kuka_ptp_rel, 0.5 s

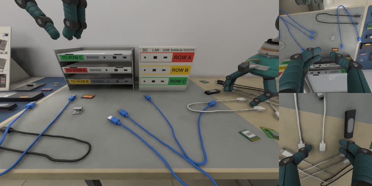R joints 78 85 -72 103 81 -67 28, 505 -388 25, 16 -6 -99, 97 21 15, 73, tips 0 -46 146, 12 44 147, -12 44 147. L joints 103 68 -58 122 101 -97 -19, 413 152 222, 10 -2 -99, 15 99 0, 23, tips 0 21 145, 12 -19 147, -12 -20 147. Torso joints 436. Base. Head 0 29. Camera 195 0 200, 88 0 -48, 0 -100 0

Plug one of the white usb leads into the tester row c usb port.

R: PTP_REL {A1 -0.04, A2 -0.12, A3 0.17, A4 -0.21, A5 0.03, A6 -0.12, A7 -0.12}
R: GRIP(73.2)
L: GRIP(23.0)
